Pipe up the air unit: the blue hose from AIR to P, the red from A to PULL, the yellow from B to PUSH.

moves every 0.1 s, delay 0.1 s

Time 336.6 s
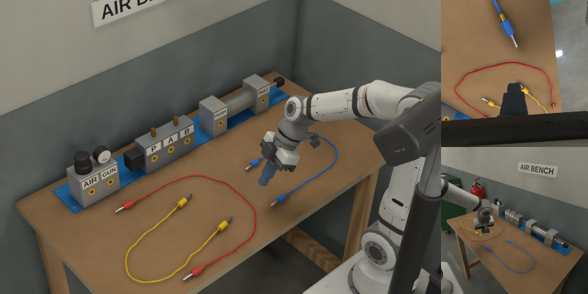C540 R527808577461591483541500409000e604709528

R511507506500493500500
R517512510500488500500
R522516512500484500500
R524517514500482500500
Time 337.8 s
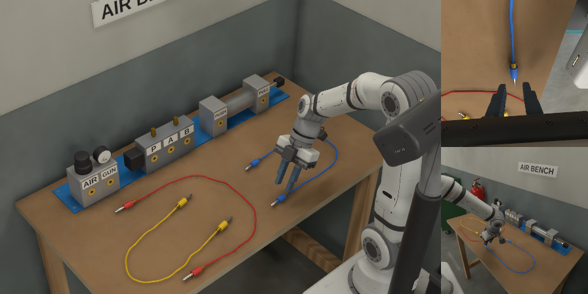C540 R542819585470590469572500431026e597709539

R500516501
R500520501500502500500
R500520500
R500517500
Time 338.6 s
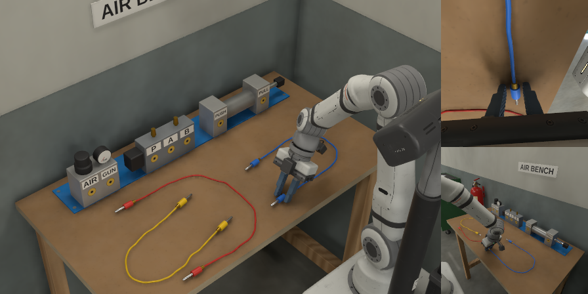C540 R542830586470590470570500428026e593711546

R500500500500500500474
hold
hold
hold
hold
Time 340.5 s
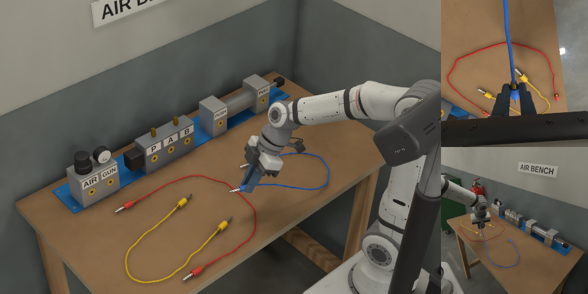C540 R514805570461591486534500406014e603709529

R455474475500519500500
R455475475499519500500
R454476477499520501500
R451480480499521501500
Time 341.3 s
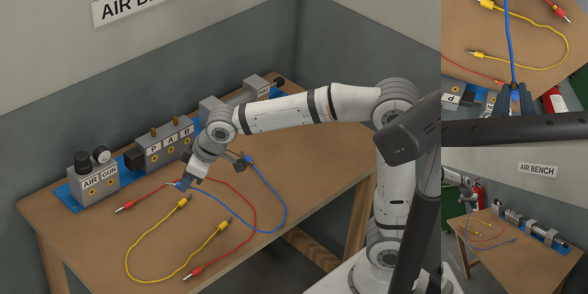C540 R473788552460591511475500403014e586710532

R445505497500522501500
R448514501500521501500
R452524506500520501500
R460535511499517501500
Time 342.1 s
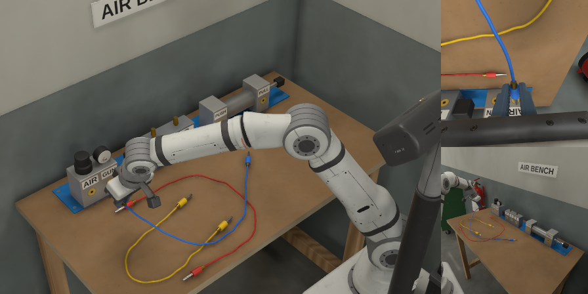C540 R435807557470591530429500429014e543729533

R480526521500504500500
R483518517
R487512513
R493505508
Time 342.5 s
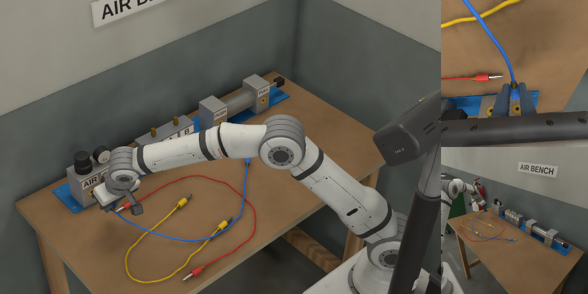C540 R427818565473591531425500434014e532739537

hold
hold
hold
hold
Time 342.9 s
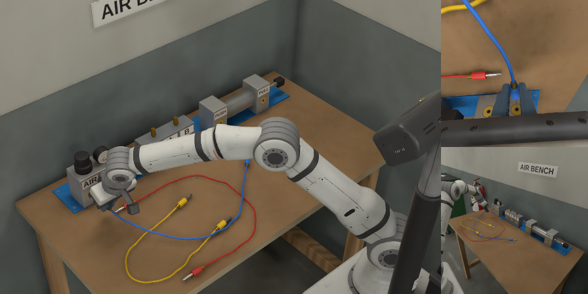C540 R425820567472591531425500434014e530741538

hold
R497500505
R493500510
R491500511
R491500510
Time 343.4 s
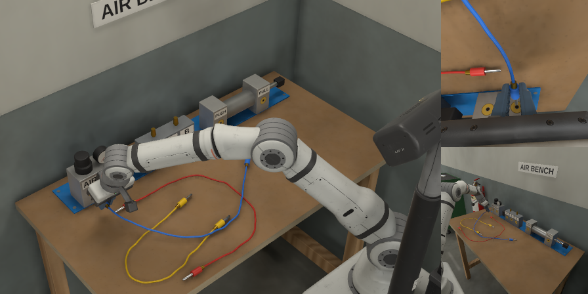C540 R423820570472591531425500434014e529742539

R491500510501500501500
R490500512
R489499512501500501500
R489498513501501501500
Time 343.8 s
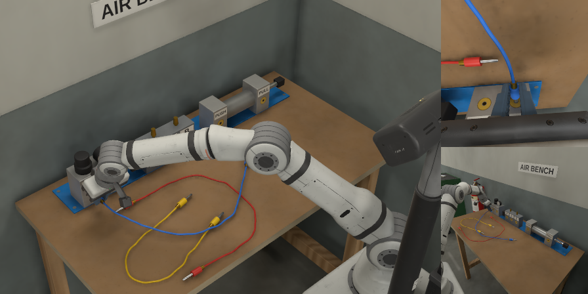C540 R419820574472591532425500434014e526746541

R486499516502500502500
R486499517
R486499517
R487499516503500504500
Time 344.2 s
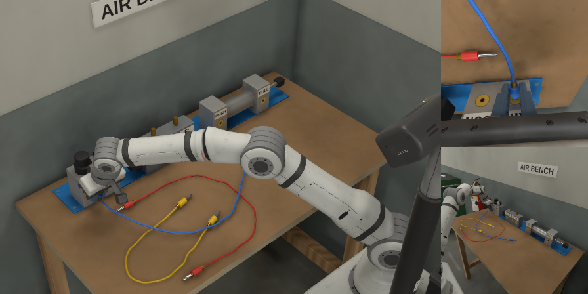C540 R417820576474591531425501434015e522750542

hold
hold
hold
hold
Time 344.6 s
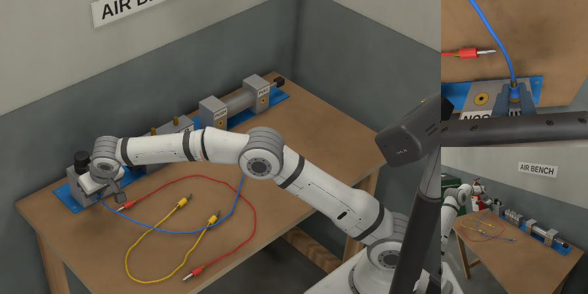C540 R416820577473591532425501434014e522751543

hold
R490499513
R489499514
R489499514
hold
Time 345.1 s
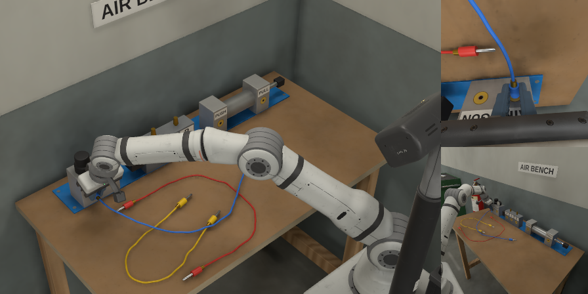C540 R416820577473591532425501434014e521752543

hold
R494499508502500503500
R497499505
R500500501501500502500
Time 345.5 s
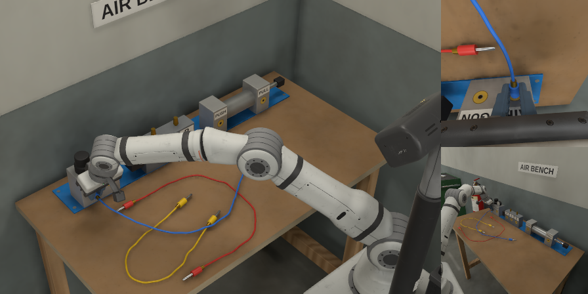C540 R415820578473591532425501434014e521752543

R502500499
R503500498500500500500
hold
hold
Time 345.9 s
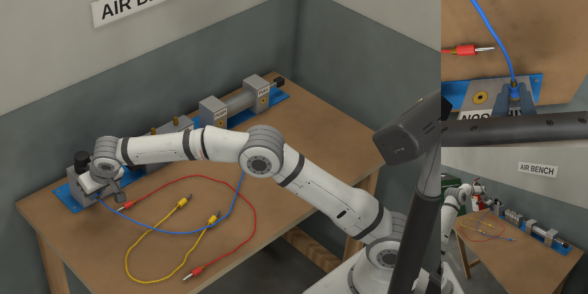C540 R415820578471590532425500434014e523750543

R502500499
R501500500500500499512
hold
hold
hold
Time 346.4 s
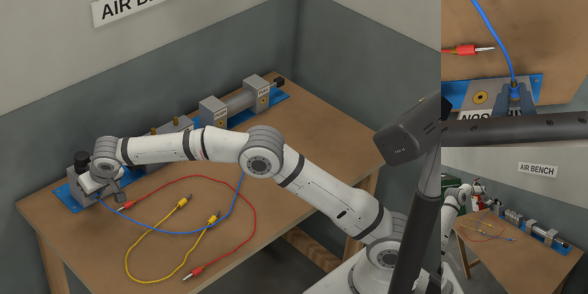C540 R415820578472590532425500434017e522751543

hold
hold
R503491496
R508482492
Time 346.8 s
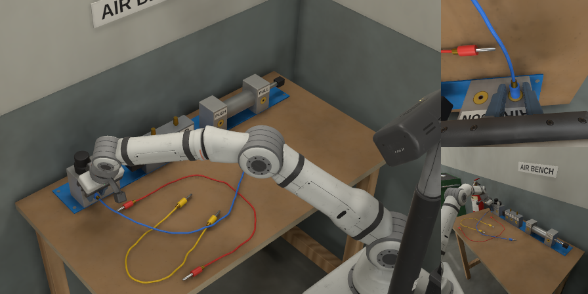C540 R416820578472591532425500434026e522751543

R516472490500501500500
R525469492500504500500
R538475503500509500500
R550486516499513500500
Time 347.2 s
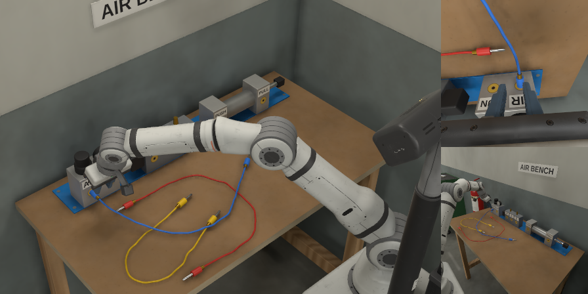C540 R424809574473590533422500437026e529742541

R557496526499516500500
R558500530500517500500
R558502530500517499500
R558502531500518499500
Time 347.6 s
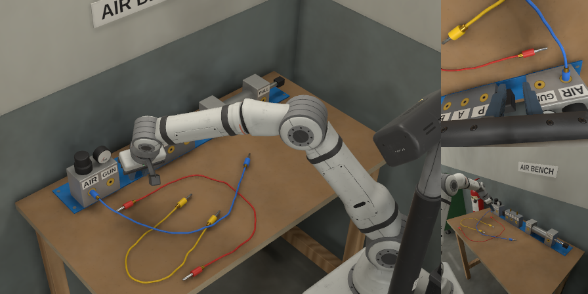C540 R448807585481590538410499456026e544729542

R559502531500518499500
R559502531500518500500
R558502531500517500500
R558502530500517499500
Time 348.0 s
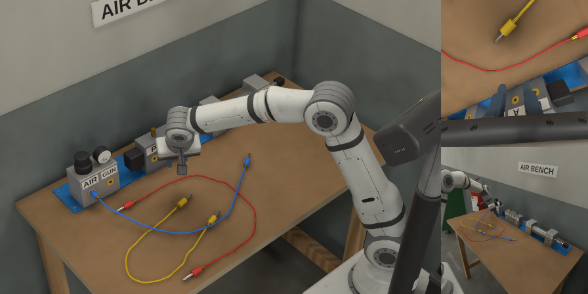C540 R473808598491590542402499481026e558721544

R558502530500518499500
R558502530500518499500
R558503530500517500500
R556505529500516500500
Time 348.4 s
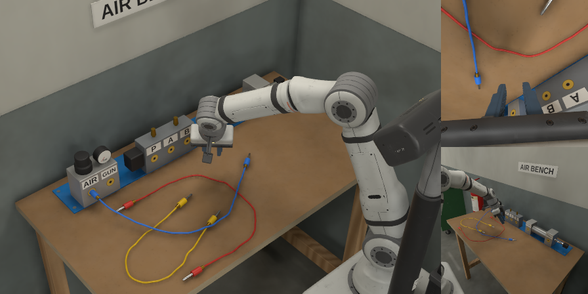C540 R497809611502591542400500506026e569716546

R549513525500514499500
R539521521500510499500
R525522514500505499500
R514518507
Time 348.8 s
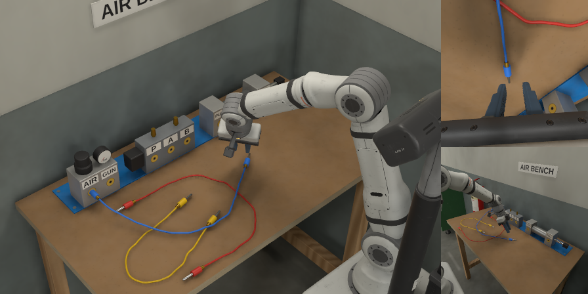C540 R517815621510591541403500523026e575715548

R506510502
hold
R500500500
hold
R499501500
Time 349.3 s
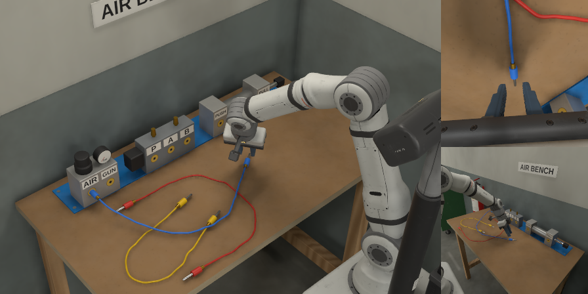C540 R519819622510591541403500524026e575715550

R500508501
R500515501
R500520501
R500520501
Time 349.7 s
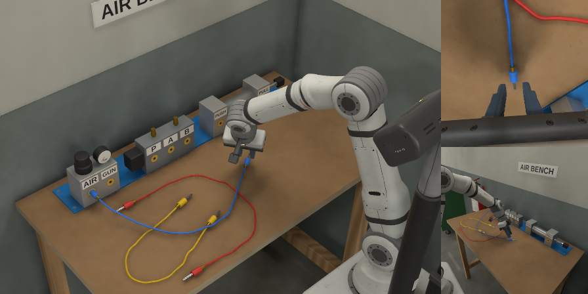C540 R519822622510591541403500524026e574716551

R500517501
R501514500
R501507499
hold
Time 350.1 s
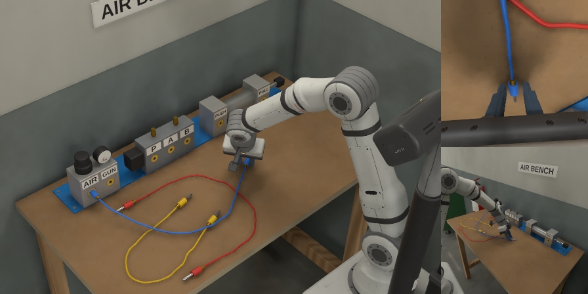C540 R519830622510591541403500524026e570718554

R499500500500500500474
hold
hold
hold
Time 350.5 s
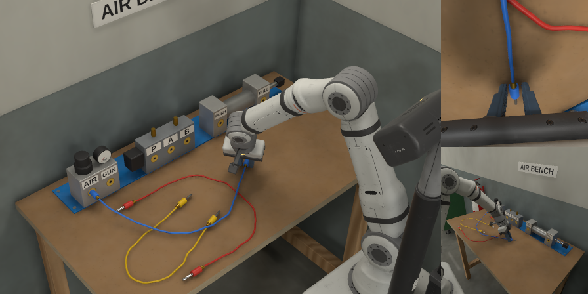C540 R519830622511591541403500524018e570718554

hold
hold
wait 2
R500492500
R500482500500498501500
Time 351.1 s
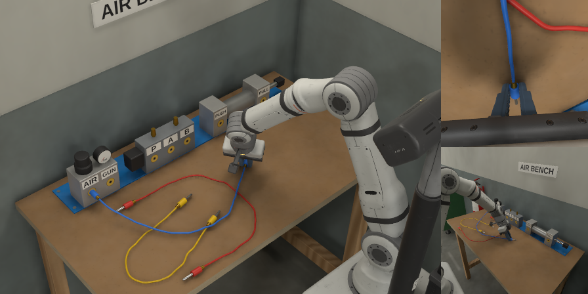C540 R519830622510591541403500524014e570718554

R500468500500496501500
R500457500500493500500
R495448497500490500500
R487447493501487500500
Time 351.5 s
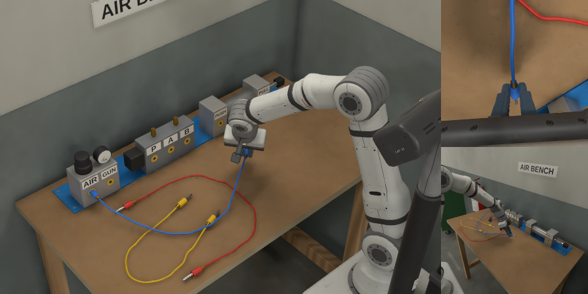C540 R519818622507591541402500518014e576714550

R471463484501481500500
R455483475500475499500
R446500470500473499500
R445508468500473500500
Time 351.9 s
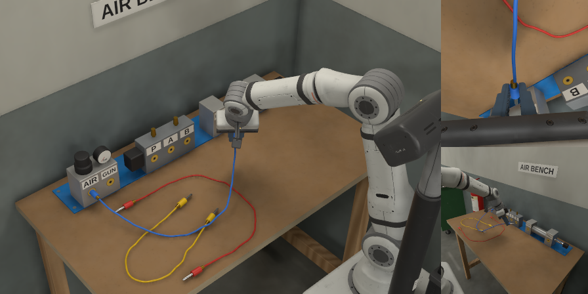C540 R507802616497590542400500491014e581712544

R446515469500474501500
R447518470499475501500
R450522474499476501500
R453524481500479501500
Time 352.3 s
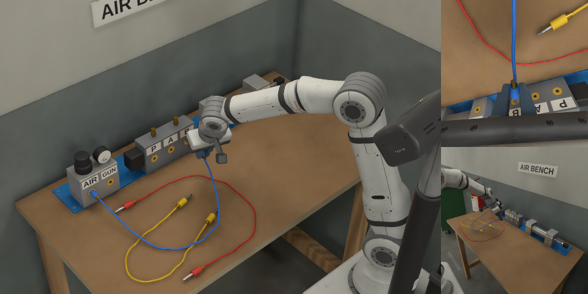C540 R484808603481591538411501455014e572715544

R460523494500485501500
R467521505500491500500
R477516511500495500500
R486511511
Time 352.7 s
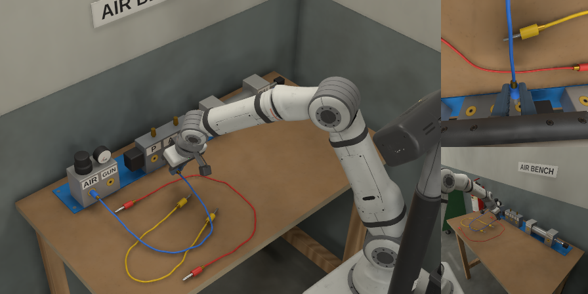C540 R467817599473591532424500435014e559721547

R494505507500500501500
hold
hold
hold
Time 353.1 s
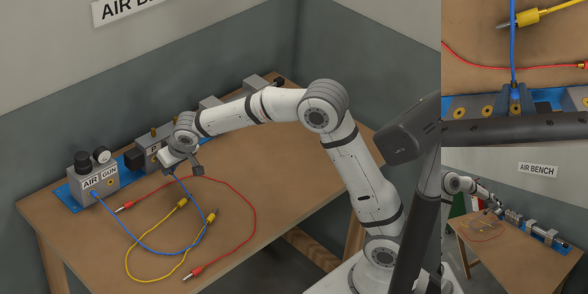C540 R463820602472591532425500434014e555723550

R497500505499500499500
R493499510
R492500511
R493499509
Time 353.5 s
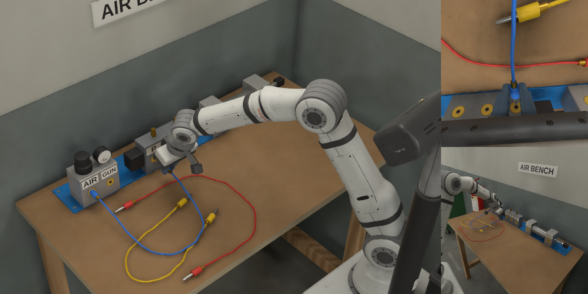C540 R462820604473591531425500434014e554724551

R492499510
R490500512
R488499513501500501500
R488498514502500502500
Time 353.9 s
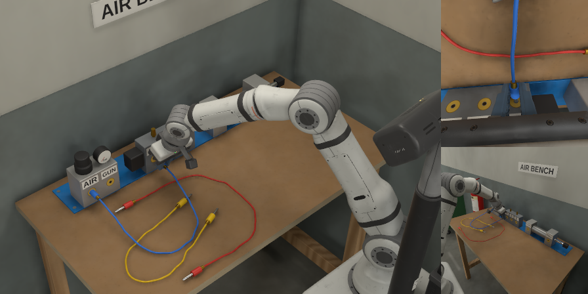C540 R458820608473591531425500434014e551727554

R486499516
R485498517
R484498518
R486498517
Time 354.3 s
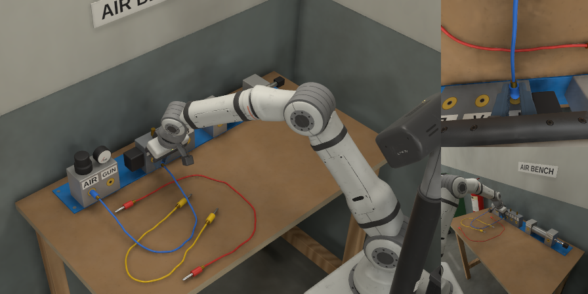C540 R456820610475592530425501434015e548730556

hold
hold
hold
R495499507
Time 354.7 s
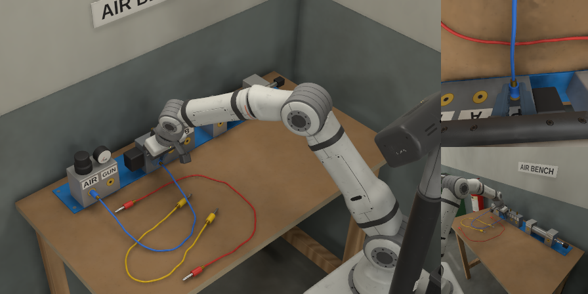C540 R455820612474592530425500434014e547730557

R497499504502500502500
R500499501
R502499499501500501500
R502499498500500500500
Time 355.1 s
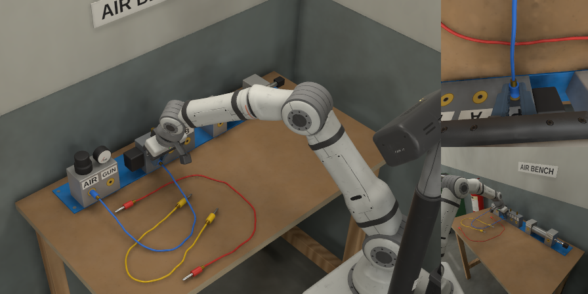C540 R455820612473591531425500434014e548730556

hold
hold
R501499499
R501499500500500500512
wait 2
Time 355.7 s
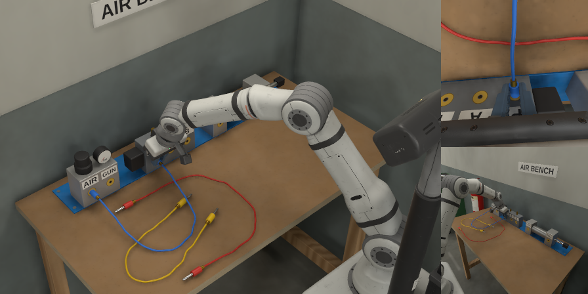C540 R455820612473591531425500434014e548730556

hold
hold
hold
R503493496
R507484491
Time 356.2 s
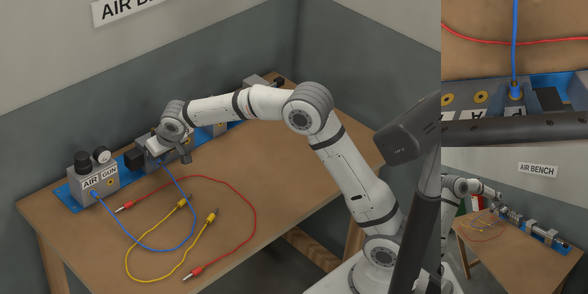C540 R455820612473591531425500434026e548729556

R513474486499499499500
R516469484499495499500
R517476486497484496500
R517487491494474493500
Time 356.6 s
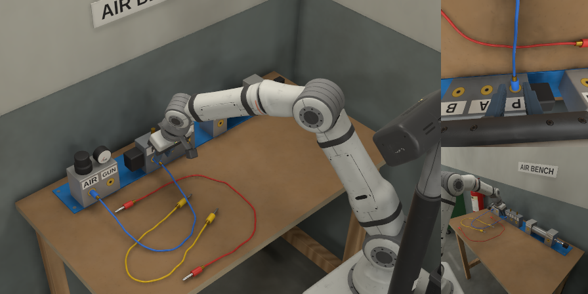C540 R460810607473592529427500432026e555724552

R515497497493468490500
R513502500495466489500
R513504501496466489500
R513505502497466489500
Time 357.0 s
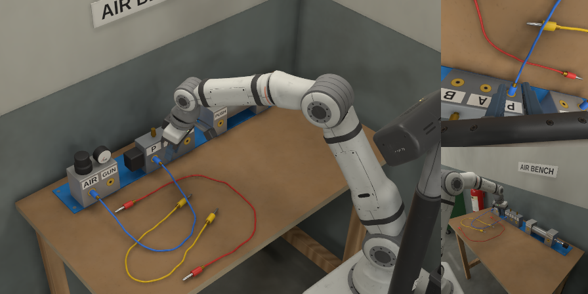C540 R466807605476597510462501407026e558723555

R514506502499466488500
R513508503501466488500
R509516503502468490500
R505524503502471492500
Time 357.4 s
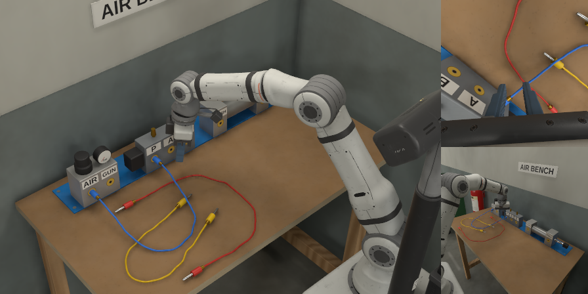C540 R472810606491600500511501401026e554727559

R502525503502477494500
R500519502501485497500
R500510501501493499500
hold
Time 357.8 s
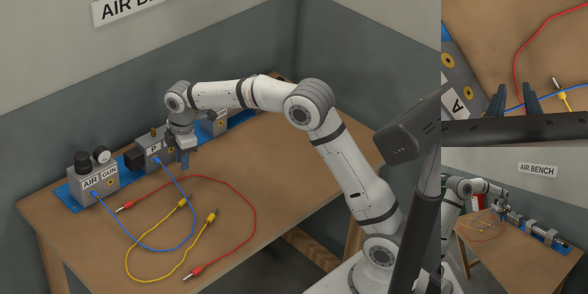C540 R473819607500600500544500410026e549731561

R500500500500500500500
hold
R500501500
R500507500
R500515500
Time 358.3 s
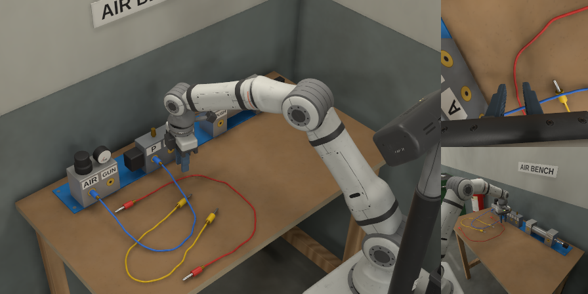C540 R473821607500600500545500411026e549731561

R500520501
R500520501
R500517500
R500513500
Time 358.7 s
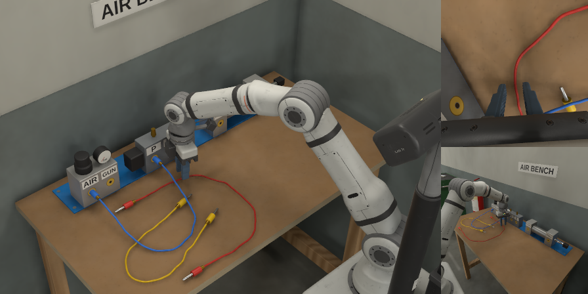C540 R473829607500600500545500411026e547733563

R500507500
R500502500
hold
R500500500500500500474
hold
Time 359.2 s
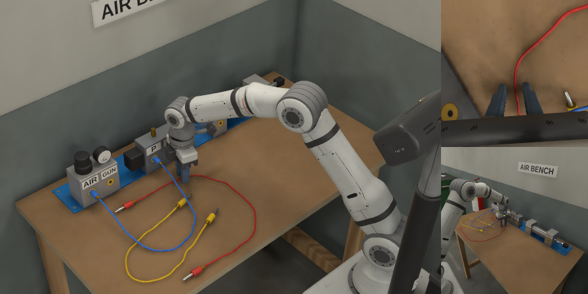C540 R473831607500600500545500411026e546734563

hold
hold
hold
hold
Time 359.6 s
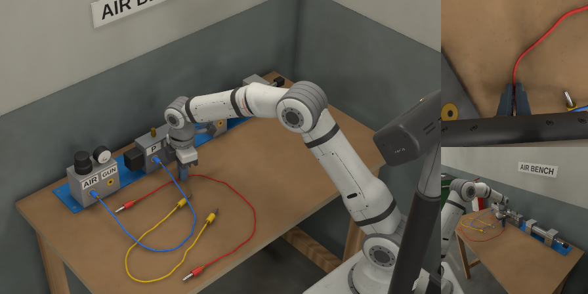C540 R473831607500600500545500411003e546734563

hold
hold
R506497503
R514495508
R524494514
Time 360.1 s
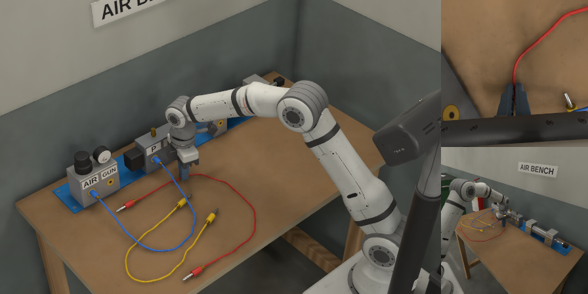C540 R475831608500600500545500411003e546734563

R531495518500499500500
R535496521
R538498522500498500500
R539500523
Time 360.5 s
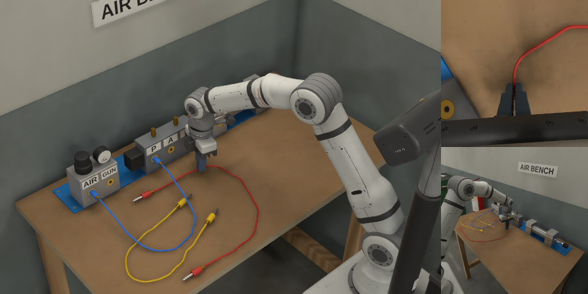C540 R488829616499600500546500411003e554729565

R539500523500499499500
R538500523501499499500
R538500523
R536501521500498500500
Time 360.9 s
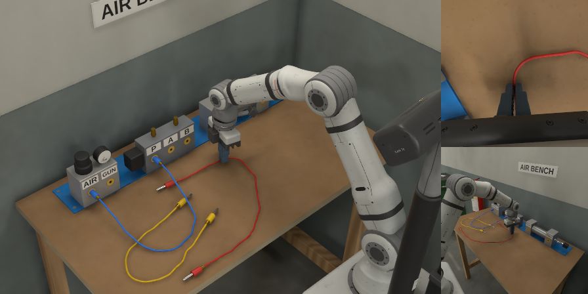C540 R504829626500600500548500412003e562726568

R532503519
R524504514
R517504510
R508502505
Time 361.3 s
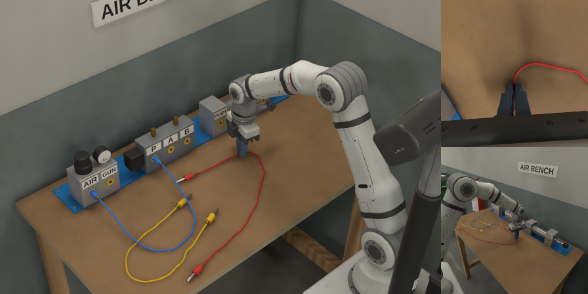C540 R516830633500600500549500413003e568725571

hold
R500500500
R500500500500499500500
hold
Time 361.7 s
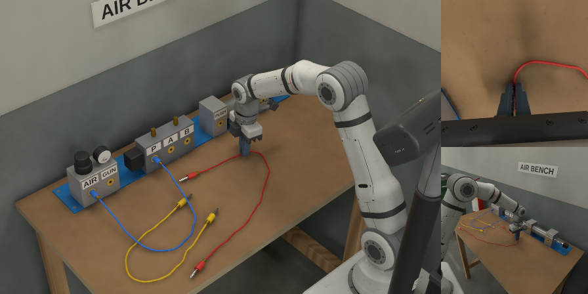C540 R518831634500600500549500413003e568725571

hold
R500499499500500500523
hold
hold
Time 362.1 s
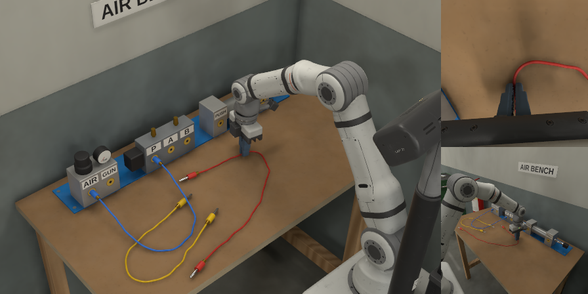C540 R518831634500600500550500413003e568725571

hold
hold
hold
R500498500
R500490500
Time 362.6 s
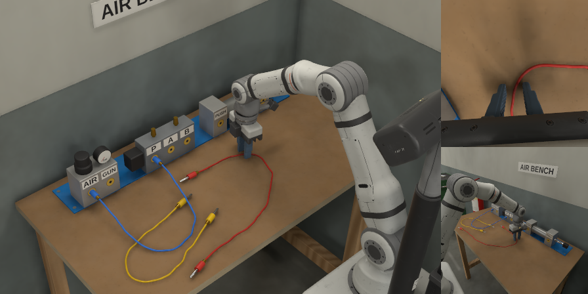C540 R518831634500600500550500413026e568725571

R499480499500500501500
R495470496498500504500
R487465491496499506500
R471472481494497510500
